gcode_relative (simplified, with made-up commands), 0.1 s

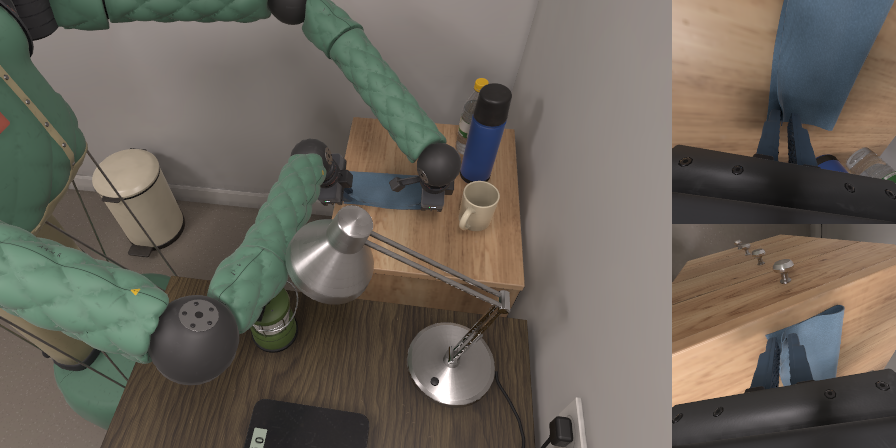R 718 220 784, 29 33 -90, -4 94 34, 12. L 918 228 785, -2 34 -94, -4 94 34, 11. Camera 863 -567 1736, -13 58 -80, 99 16 -5

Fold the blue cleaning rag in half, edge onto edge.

T1 G91 G1 X-0.4 Y0.0 Z1.0 A0.0 B0.0 C0.0 S17.6
T2 G91 G1 X0.0 Y0.4 Z0.3 A0.0 B0.0 C0.0 S18.3
